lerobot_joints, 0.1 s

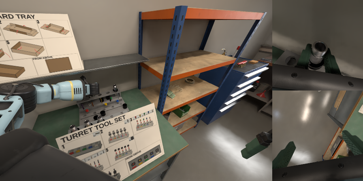R joints 91 62 -56 131 -76 111 -101, 319 -279 304, 0 1 -100, 17 99 1, 110. L joints 97 58 -110 78 -158 72 109, 584 616 171, 45 79 -41, 87 -49 1, 29. Torso joints 503. Base. Camera 115 30 605, 76 28 -58, 34 -94 0
{"right_j1.pos": 90.7, "right_j2.pos": 62.5, "right_j3.pos": -55.8, "right_j4.pos": 130.7, "right_j5.pos": -76.5, "right_j6.pos": 111.4, "right_j7.pos": -100.8, "right_grip.pos": 100, "left_j1.pos": 96.6, "left_j2.pos": 58.0, "left_j3.pos": -110.1, "left_j4.pos": 78.2, "left_j5.pos": -157.9, "left_j6.pos": 72.3, "left_j7.pos": 109.4, "left_grip.pos": 26, "t1.pos": 503.4, "forward.pos": 0.0, "left.pos": 0.0, "turn_left.pos": 0.0}

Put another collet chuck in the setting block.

{"right_j1.pos": 90.6, "right_j2.pos": 62.7, "right_j3.pos": -55.8, "right_j4.pos": 130.9, "right_j5.pos": -76.4, "right_j6.pos": 111.3, "right_j7.pos": -100.8, "right_grip.pos": 100, "left_j1.pos": 98.6, "left_j2.pos": 60.8, "left_j3.pos": -109.6, "left_j4.pos": 83.7, "left_j5.pos": -158.6, "left_j6.pos": 72.8, "left_j7.pos": 107.1, "left_grip.pos": 0, "t1.pos": 503.4, "forward.pos": 0.0, "left.pos": -0.1, "turn_left.pos": 0.0}
